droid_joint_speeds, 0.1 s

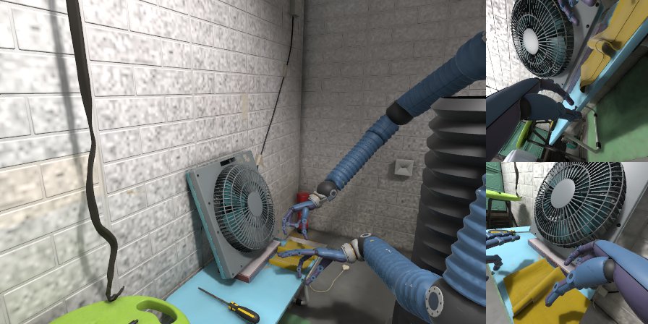R joints 60 48 -102 89 -122 -8 -139, 628 -164 352, -7 59 -81, 90 39 20, 46, tips 15 -2 143, 15 84 142, 7 35 81, -9 32 71. L joints 19 11 -69 83 -56 -91 82, 516 4 284, 37 48 -79, -86 -15 -49, 66, tips 23 -40 146, 23 -73 143, 4 -169 121, -17 -160 115. Torso joints 229. Camera 249 860 915, 51 -83 -24, -86 -52 -1

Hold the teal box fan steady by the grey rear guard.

[0.00, 0.00, 0.00, 0.00, 0.00, 0.00, 0.00, 0.61, 0.000, 0.000, 0.000, 0.000, 0.000, 0.000, 0.000, 0.000, 0.000, 0.000, 0.000, 0.000, 0.00, -0.01, -0.01, -0.06, -0.04, 0.02, 0.06, 0.43, 0.011, -0.052, -0.002, 0.000, 0.000, 0.000, 0.000, 0.000, 0.000, 0.000, 0.000, 0.000, 0.000]
